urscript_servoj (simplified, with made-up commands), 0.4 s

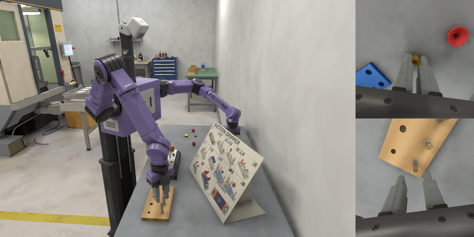R joints 143 17 -4 113 -14 -35 41, 451 -326 103, 0 0 -100, 44 90 0, 29. L joints 84 68 73 89 -69 -79 -22, 499 416 20, 0 0 -100, 91 41 -1, 13. Torso joints 819. Base. Camera 887 -926 689, -48 81 -34, 86 50 -2
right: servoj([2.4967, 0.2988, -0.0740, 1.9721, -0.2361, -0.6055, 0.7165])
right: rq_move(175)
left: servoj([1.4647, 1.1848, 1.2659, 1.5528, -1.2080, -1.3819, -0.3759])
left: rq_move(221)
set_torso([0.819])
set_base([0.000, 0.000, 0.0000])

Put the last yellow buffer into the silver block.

right: servoj([2.4957, 0.2992, -0.0744, 1.9725, -0.2370, -0.6035, 0.7158])
left: servoj([1.5809, 1.2430, 1.2816, 1.6425, -1.1311, -1.5390, -0.2959])
left: rq_move(254)
set_base([0.000, 0.000, 0.0001])
